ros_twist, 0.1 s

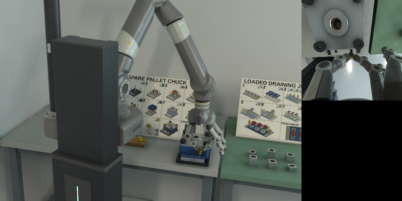R 320 -283 837, 0 -4 -100, 15 -99 4, 6, tips 0 -17 175, 30 94 176, 0 13 178, -30 94 176. Base. Camera -1125 -732 1575, 85 41 -34, 44 -90 3

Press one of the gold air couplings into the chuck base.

twist: {linear: {x: -0.005, y: -0.008, z: -0.013}, angular: {x: 0.00, y: 0.00, z: 0.00}}
gripper: {position: 0.000}
thumb: {thumb_x: 0.000, thumb_y: 0.000, thumb_z: 0.000}
index: {index_x: 0.000, index_y: 0.000, index_z: 0.000}
middle: {middle_x: 0.000, middle_y: 0.000, middle_z: 0.000}
ring: {ring_x: 0.000, ring_y: 0.000, ring_z: 0.000}
cmd_vel: {linear: {x: 0.000, y: 0.000}, angular: {z: 0.00}}
